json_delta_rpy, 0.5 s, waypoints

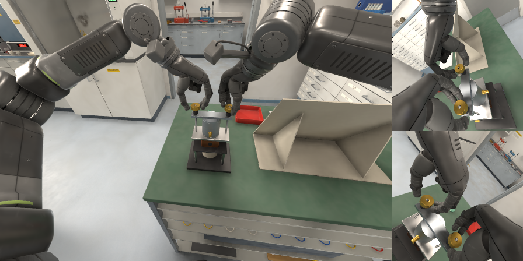R 491 52 235, 0 -1 -100, 85 52 0, 31, tips 13 22 124, 24 68 125, 5 68 125, -10 41 56, -22 41 51. L 473 151 235, 0 1 -100, -52 85 1, 30, tips 16 -24 124, 23 -69 125, 6 -69 125, -10 -42 56, -22 -42 51. Base. Head 18 37. Camera 117 28 464, 71 24 -66, 30 -95 -2

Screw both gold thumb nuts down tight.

{"right": {"position": {"x": 0.6, "y": 0.1, "z": 0.6}, "rotation": {"roll": 0.5, "pitch": 0.4, "yaw": 58.9}, "grip": 0.34, "thumb": {"thumb_x": 2.1, "thumb_y": 0.8, "thumb_z": 0.9}, "index": {"index_x": 0.0, "index_y": 1.3, "index_z": 0.0}, "middle": {"middle_x": 1.0, "middle_y": 2.4, "middle_z": 0.1}, "ring": {"ring_x": 0.0, "ring_y": -1.3, "ring_z": 7.3}, "little": {"little_x": 0.8, "little_y": -1.9, "little_z": 6.5}}, "left": {"position": {"x": 0.4, "y": -1.1, "z": -0.1}, "rotation": {"roll": -0.3, "pitch": 0.0, "yaw": 61.6}, "grip": 0.34, "thumb": {"thumb_x": -1.0, "thumb_y": 0.9, "thumb_z": 0.0}, "index": {"index_x": 0.0, "index_y": -1.5, "index_z": 0.0}, "middle": {"middle_x": 0.0, "middle_y": -2.1, "middle_z": 0.1}, "ring": {"ring_x": 0.1, "ring_y": 1.8, "ring_z": 7.9}, "little": {"little_x": 0.3, "little_y": 2.0, "little_z": 6.2}}, "base": {"forward": -0.1, "left": -0.1, "turn_left": 0.0}}
